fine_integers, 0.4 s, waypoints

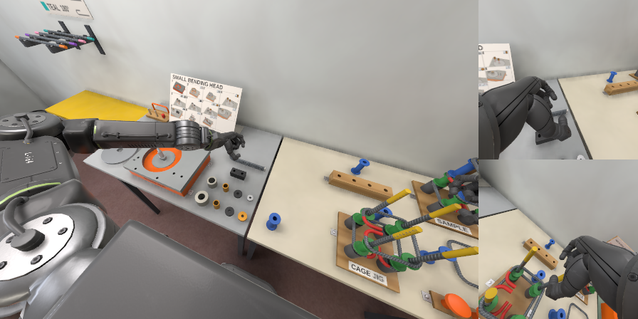R 439 -334 316, 3 8 -100, 100 8 3, 20, tips 13 16 91, 14 63 91, 5 37 63, -9 34 56, -18 33 50. L 469 174 223, 5 -67 -74, -100 -8 0, 21, tips 13 -16 91, 14 -63 91, 5 -37 62, -8 -34 55, -18 -33 50. Base. Camera 121 37 642, 58 25 -78, 40 -92 0
43853,-33359,31621,-21045,-22795,-1259,2049,1329,1646,9088,1366,6252,9144,542,3658,6250,-862,3398,5573,-1830,3271,4992,46870,17394,22290,18691,-17295,7229,2099,1326,-1606,9057,1381,-6272,9119,535,-3657,6228,-807,-3378,5502,-1821,-3287,5014,0,0,0

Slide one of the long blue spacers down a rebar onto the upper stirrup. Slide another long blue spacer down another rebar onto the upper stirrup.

43942,-33771,31445,-21034,-22775,-1281,2065,1332,1639,9090,1369,6248,9148,544,3679,6193,-869,3403,5496,-1806,3264,4992,46947,17002,22317,18713,-17313,7195,2116,1318,-1593,9071,1382,-6285,9124,536,-3656,6289,-811,-3386,5512,-1810,-3288,5024,1716,-8960,-2
